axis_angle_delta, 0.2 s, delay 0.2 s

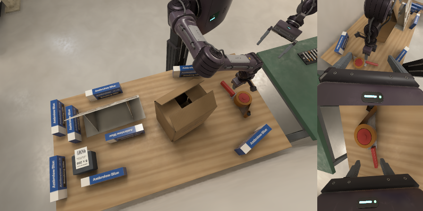R 453 -5 183, 4 28 -96, -22 -93 -28, 60. L 438 85 422, 6 -71 -71, -100 -9 0, 110. Base. Camera 543 -697 1069, -31 22 -92, 62 78 -3

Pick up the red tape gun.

right position: -0.3 2.5 -8.7; rotation: -0.93 0.07 0.37 16.4
left position: 0.0 0.1 0.0
base: 0.0 0.0 0.0
